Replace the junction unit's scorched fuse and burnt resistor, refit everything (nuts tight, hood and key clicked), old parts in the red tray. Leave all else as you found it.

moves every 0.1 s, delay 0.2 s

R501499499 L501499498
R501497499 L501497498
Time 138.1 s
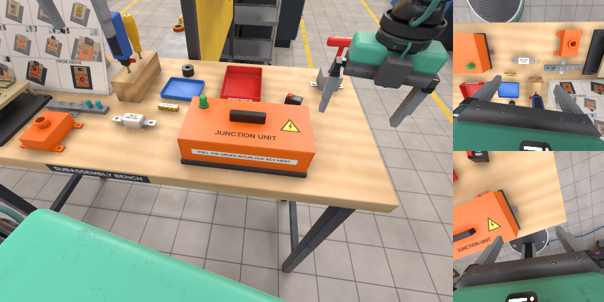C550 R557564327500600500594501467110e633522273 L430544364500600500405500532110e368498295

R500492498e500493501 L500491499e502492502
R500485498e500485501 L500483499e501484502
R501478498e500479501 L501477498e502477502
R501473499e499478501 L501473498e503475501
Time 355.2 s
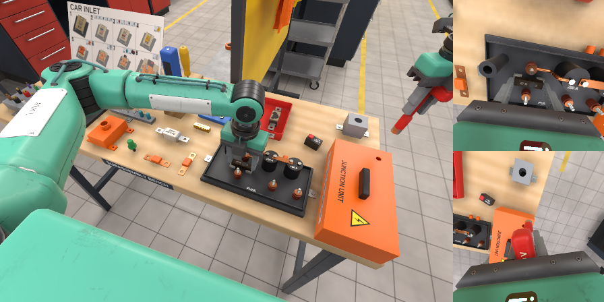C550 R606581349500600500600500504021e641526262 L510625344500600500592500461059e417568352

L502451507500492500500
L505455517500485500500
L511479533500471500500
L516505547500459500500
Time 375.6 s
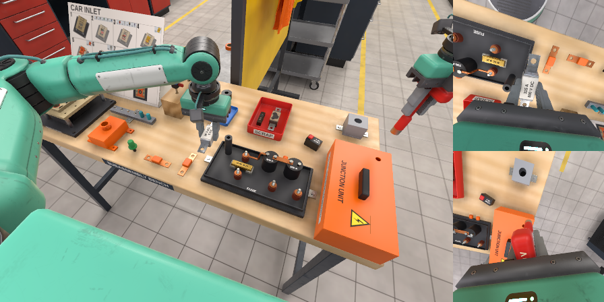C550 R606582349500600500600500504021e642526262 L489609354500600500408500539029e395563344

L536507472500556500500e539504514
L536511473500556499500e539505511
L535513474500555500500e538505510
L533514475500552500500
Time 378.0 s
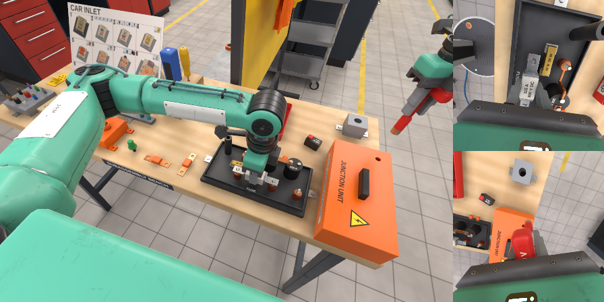C550 R606582349500600500600500504021e641526262 L518623332501600500539500592029e427571353

L499506499
L499505499
L499503499
L499501499500500500511
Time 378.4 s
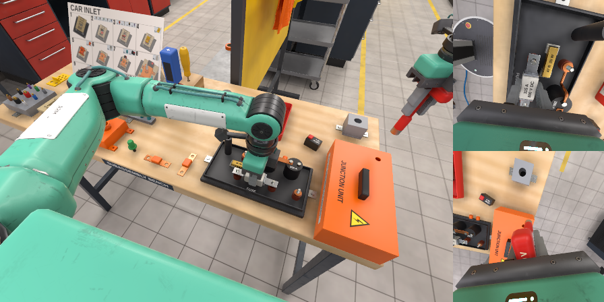C550 R606582349500600500600500504021e641526262 L518626332501600500539500592029e427572353

hold
hold
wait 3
L499489499
L499477499
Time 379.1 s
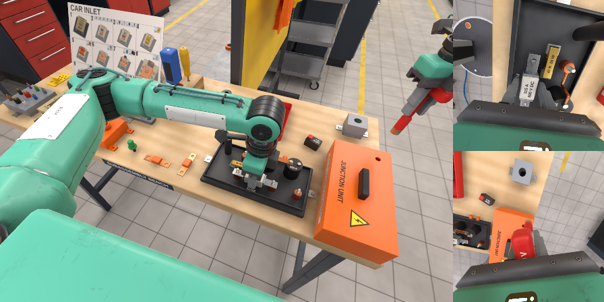C550 R606582349500600500600500504021e641526262 L518627332500600500539500592040e427573353

L496462501500503500500
L489456503500509500494e491474502
L472469509500525500500
L455489515500540500500
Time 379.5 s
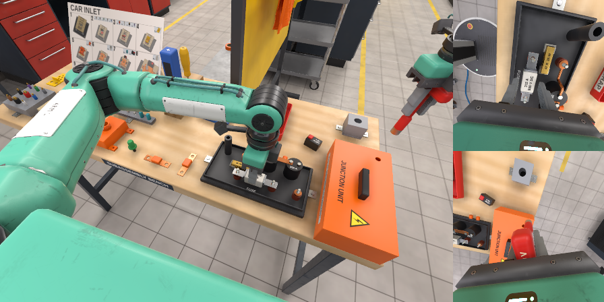C550 R606582349500600500600500504021e641526262 L518618332500600500540500592040e427568353

L445505519500548500500
L443512520500550500500
L443516519500551501500
L445515518500550501500e445500473
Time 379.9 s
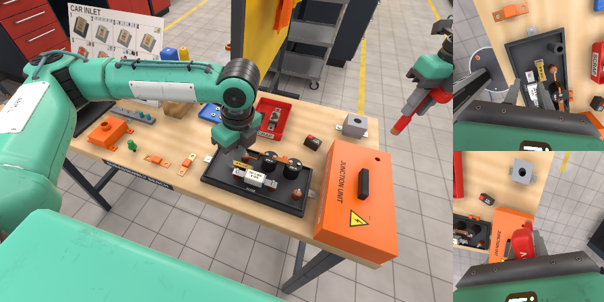C550 R606582349500600500600500504021e641526262 L502611338501600500579499561034e409563350

L450513517500546500500e453497473
L456512515500541500500e461496475
L467509511500531500500e474499481
L479505508500521500500
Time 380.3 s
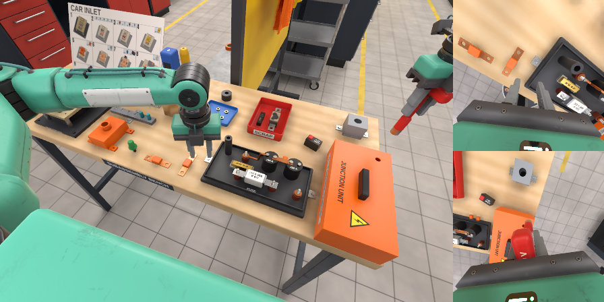C550 R606582349500600500600500504021e642526262 L479618346501600500600499494034e386563339

L490502503500511500500
hold
L500499499
hold
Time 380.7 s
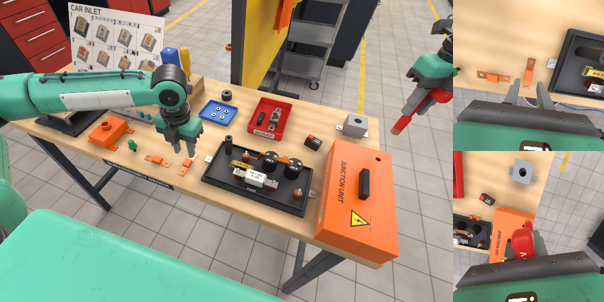C550 R606582349500600500600500504021e642526263 L469621350501600499592499462034e378563333

hold
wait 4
L500506499
L500513499
L500520499501501500500
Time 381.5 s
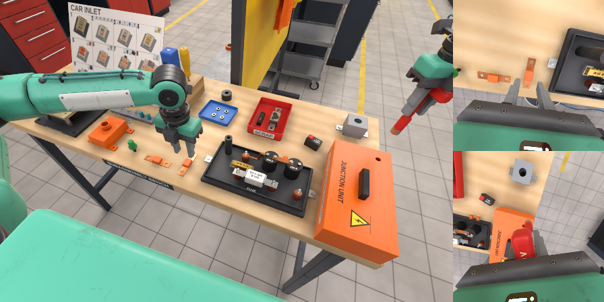C550 R606582349500600500600500504021e642526263 L469621350501600500592499461034e377563333

L500523499
L500521499500501500500
L500515499
L500508499
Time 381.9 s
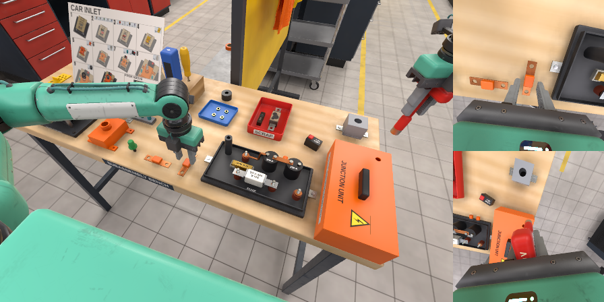C550 R606582349500600500600500504021e642526262 L469630350500600500592500460034e378566333

hold
hold
hold
L500499499500500500466
hold
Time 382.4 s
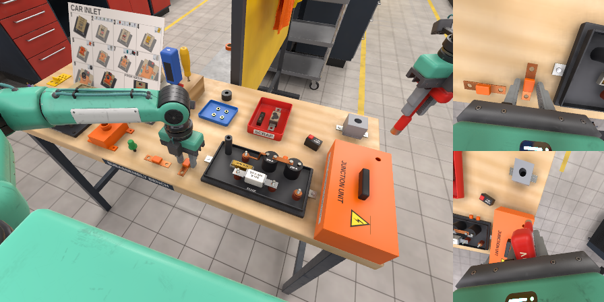C550 R606582349500600500600500504021e642526263 L469633350500600500592500460034e378568332

hold
hold
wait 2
L499488499
L501474498
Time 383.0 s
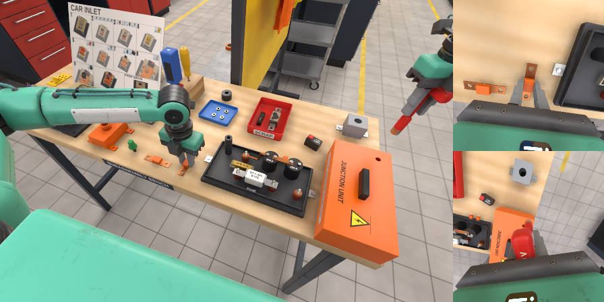C550 R606582349500600500600500504021e642526263 L469633351500600500592500460021e378568333

L508459497
L519451497e516483515
L534453495e533482525
L548462492
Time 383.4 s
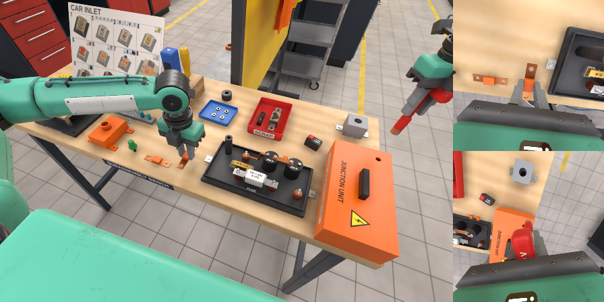C550 R606582349500600500600500504021e642526263 L472621350501600500592499460021e379565333

L558474490500499500500
L561485490
L559498491
L552510491
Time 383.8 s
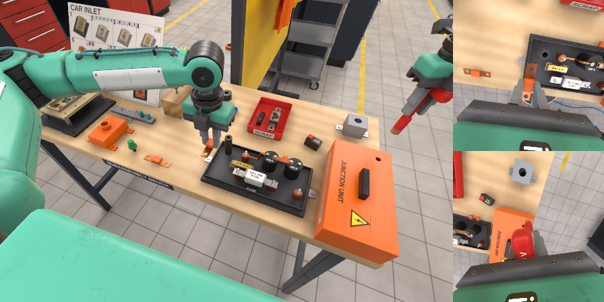C550 R606582349500600500600500504021e641526262 L492607347500600500592500461021e396559345

L532519494501499500500e534509509
L511521497e512507503
L499514499e499505500
L497505499e498506499
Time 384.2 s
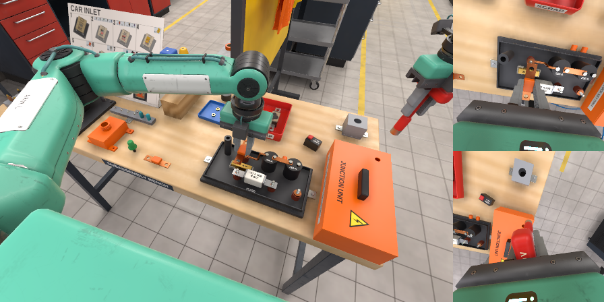C550 R606582349500600500600500504021e641526262 L510612344499600500592501462021e417562352

Le500500500
hold
hold
hold
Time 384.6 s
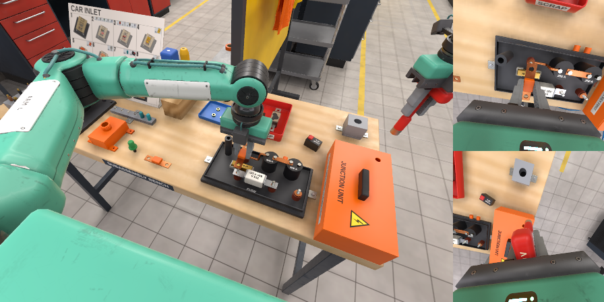C550 R606582349500600500600500504021e642525262 L510614344500600500592500462021e418562352

hold
L498500499
hold
hold
L499499499
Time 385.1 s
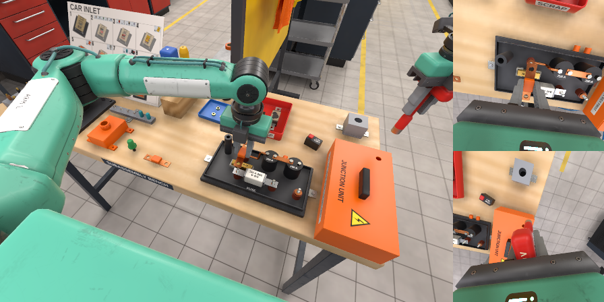C550 R606581349500600500600500504021e641526262 L510614344500600500592500462021e417561352

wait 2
L499505499
L499510500500501500500
L499512500
L500509500
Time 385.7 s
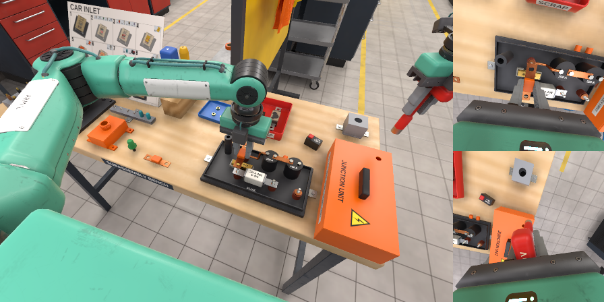C550 R606581349500600500600500504021e641526262 L510615344500600500592500461021e417562352

L500508499
L499506499
L499504499
hold
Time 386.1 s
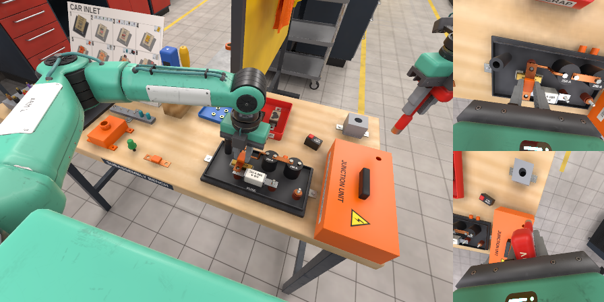C550 R606581349500600500600500504021e641526262 L510620344500600500592500461021e417564352

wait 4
L500498499
hold
hold
hold
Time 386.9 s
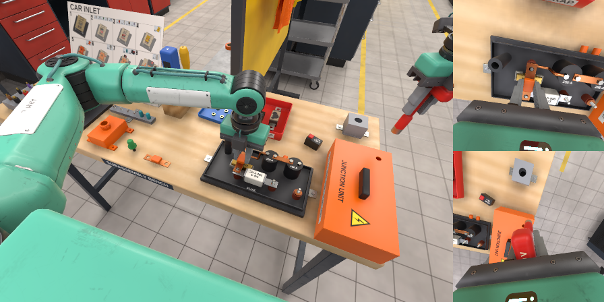C550 R606581349500600500600500504021e641526262 L510620344500600500592500461021e417565352

L499504499
L499508499
L499507499
L499502499500500499512
hold
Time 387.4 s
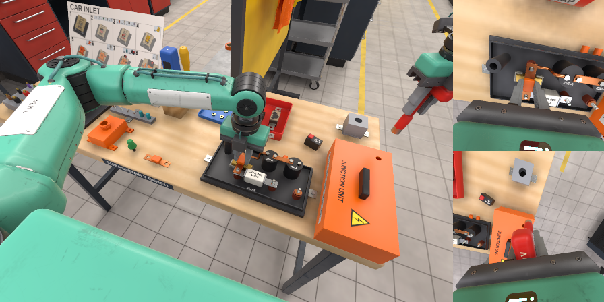C550 R606581349500600500600500504021e641526262 L510622344500600500592500461021e417566352

hold
hold
hold
hold
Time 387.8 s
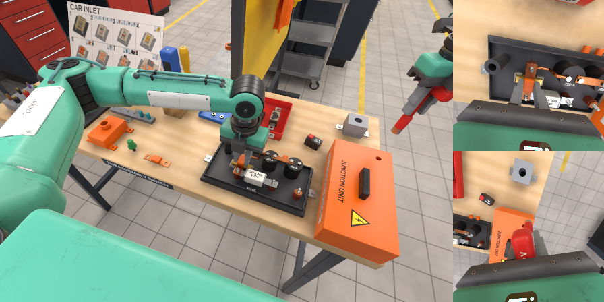C550 R606581349500600500600500504021e641526262 L510623344501600500592499461021e417567352

hold
hold
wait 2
L500488499
L497477500500498500500
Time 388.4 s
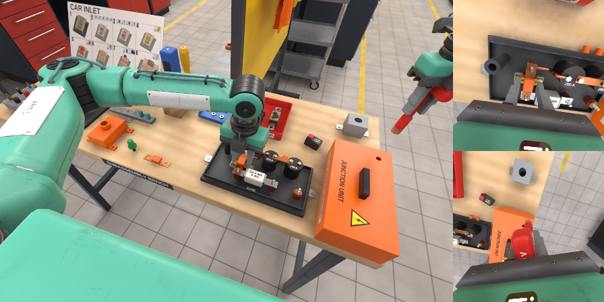C550 R606581349500600500600500504021e641526262 L510623344501600500592499461033e417567352

L482470502500488500500
L465471504500477500500
L449479505500466500500
L439489506500459500500
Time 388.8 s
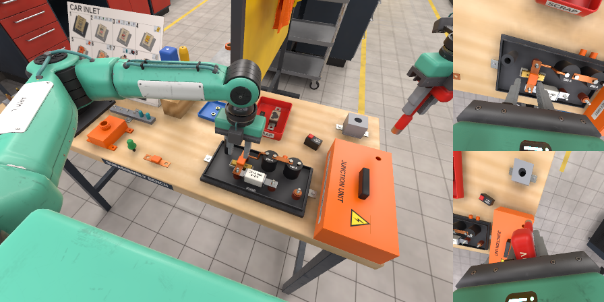C550 R606581349500600500600500504021e641526262 L505614345501600500596499472033e413563351

L436498507499456500500e440496470
L436503507499456500500e441496465
L437509507500456501500e445498462
L439514507500457501500
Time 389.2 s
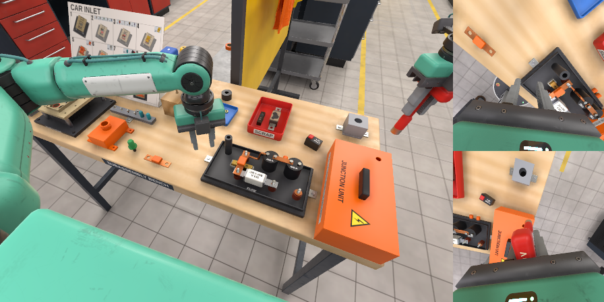C550 R606582349500600500600500504021e642526262 L481611349501600500595499531033e391561342

L443517507500459501500
L448517506500462500500
L461513504500471500500
L474508502500481501500
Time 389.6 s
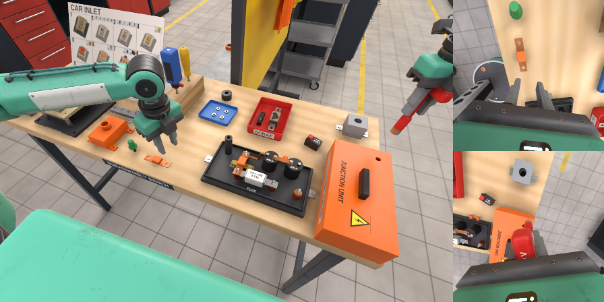C550 R606582349500600500600500504021e642526263 L455617352501600500560500580033e369561325

L488504501500491501500
hold
L500499499500500500500
hold
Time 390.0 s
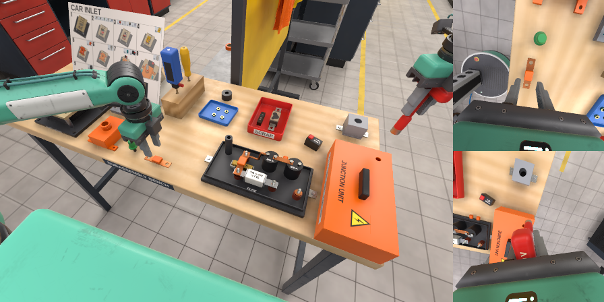C550 R607582350500600500600500504021e642526263 L446620354500600500538500592033e361560315

L500500498
L500506499
L500513499
L500520499
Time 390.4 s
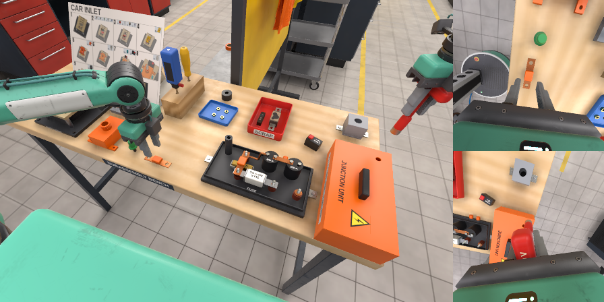C550 R606582349500600500600500504021e642526263 L446621353501600500539500592033e361560315

L500523499
L500521499500499500500
L500515499
L500508499
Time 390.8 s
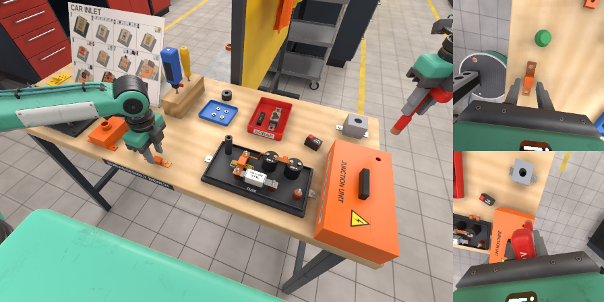C550 R606582349500600500600500504021e642526263 L446630353500600500538500592033e361563315

hold
hold
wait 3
L501499499
hold
